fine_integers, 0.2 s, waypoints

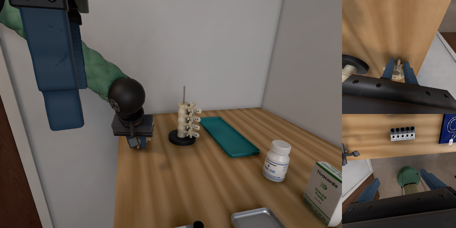R 636 76 289, 0 0 -100, 0 -100 0, 110. L 758 412 20, 17 40 -90, -92 39 0, 26. Camera 659 -124 337, 34 87 -37, 93 -36 2
63621,7613,28921,31397,8,-25,11000,75832,41153,2016,-15156,22845,3463,2595

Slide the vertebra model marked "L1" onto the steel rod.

63647,7618,28901,31406,8,-17,11000,75912,41143,2019,-15157,22848,3467,0
